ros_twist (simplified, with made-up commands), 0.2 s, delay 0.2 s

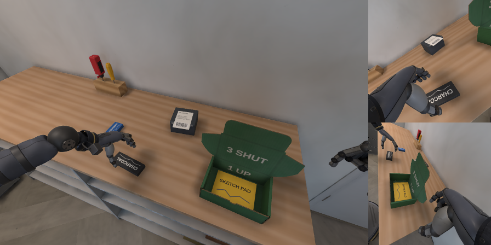R 384 -342 253, -10 14 -98, 82 58 0, 48, tips 15 4 124, 15 89 126, 6 44 74, -10 40 66, -21 39 60. L 450 311 78, -2 -21 -98, -95 31 -5, 84, tips 15 3 125, 21 -96 125, 4 -96 125, -13 -97 121, -28 -97 106. Base. Camera 130 15 618, 70 13 -71, 18 -98 0

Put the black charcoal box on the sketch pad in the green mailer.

right_twist: {linear: {x: 0.000, y: 0.000, z: 0.000}, angular: {x: 0.00, y: 0.00, z: 0.00}}
right_gripper: {position: 0.047}
right_thumb: {thumb_x: 0.000, thumb_y: 0.000, thumb_z: 0.000}
right_index: {index_x: 0.000, index_y: 0.000, index_z: 0.000}
right_middle: {middle_x: 0.000, middle_y: 0.000, middle_z: 0.000}
right_ring: {ring_x: 0.000, ring_y: 0.000, ring_z: 0.000}
right_little: {little_x: 0.000, little_y: 0.000, little_z: 0.000}
left_twist: {linear: {x: 0.000, y: -0.001, z: -0.102}, angular: {x: 0.00, y: 0.00, z: 0.00}}
left_gripper: {position: 0.069}
left_thumb: {thumb_x: 0.001, thumb_y: -0.015, thumb_z: -0.005}
left_index: {index_x: 0.000, index_y: 0.023, index_z: 0.000}
left_middle: {middle_x: 0.000, middle_y: 0.017, middle_z: 0.000}
left_ring: {ring_x: 0.000, ring_y: 0.023, ring_z: 0.000}
left_little: {little_x: 0.000, little_y: 0.015, little_z: 0.001}
cmd_vel: {linear: {x: 0.000, y: 0.000}, angular: {z: 0.00}}
